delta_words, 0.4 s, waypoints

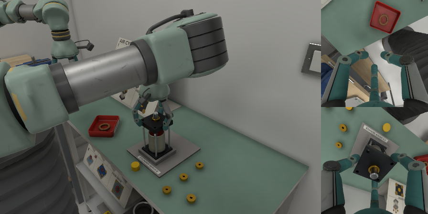R -26 421 639, 0 100 0, -66 0 75, 83, tips 0 -46 146, 43 25 147, -44 26 147. L -347 347 823, 0 100 -1, 70 0 -71, 34, tips 0 25 146, 21 -13 147, -22 -13 147. Base. Camera 566, -1 50 86, 100 3 0

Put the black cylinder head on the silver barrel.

R down 2 away 1 close 15t500500500i480496497m520496497 L right 0t500500501i500500500m500500500 B500500500
